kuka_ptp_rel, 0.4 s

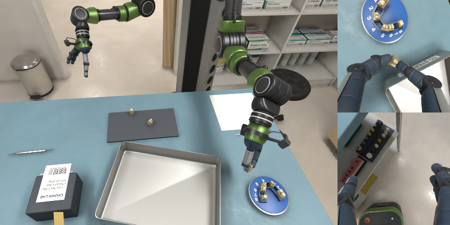R joints 12 2 96 46 -82 69, 582 -230 40, 49 0 -87, -2 -100 -1, 126, tips 0 -75 146, 12 74 147, -12 74 147. L joints 50 18 89 29 -61 131, 510 652 111, 19 22 -96, 97 12 22, 16, tips 0 12 146, 12 -12 147, -12 -29 147. Torso joints 711. Base. Camera 923 680 703, -50 -44 -75, -69 73 3

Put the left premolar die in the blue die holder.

L: PTP_REL {A1 4.79, A2 9.69, A3 -16.05, A4 -1.64, A5 -1.59, A6 -3.36}
L: GRIP(1.2)
